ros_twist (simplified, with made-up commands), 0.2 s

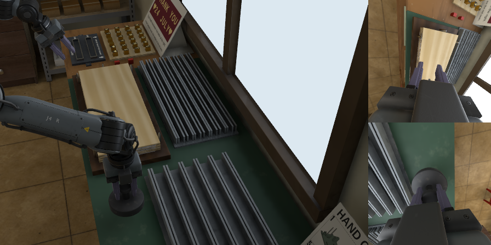R 363 -386 100, -1 0 -100, -100 1 1, 36. L 288 260 199, 48 0 -88, 88 0 48, 34. Base. Camera 271 -1210 1021, 24 73 -64, 95 -30 0

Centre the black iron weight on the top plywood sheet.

right_twist: {linear: {x: 0.011, y: 0.069, z: 0.152}, angular: {x: 0.00, y: 0.00, z: 0.00}}
right_gripper: {position: 0.000}
left_twist: {linear: {x: 0.000, y: 0.000, z: 0.000}, angular: {x: 0.00, y: 0.00, z: 0.00}}
left_gripper: {position: 0.034}
cmd_vel: {linear: {x: 0.000, y: 0.000}, angular: {z: 0.00}}
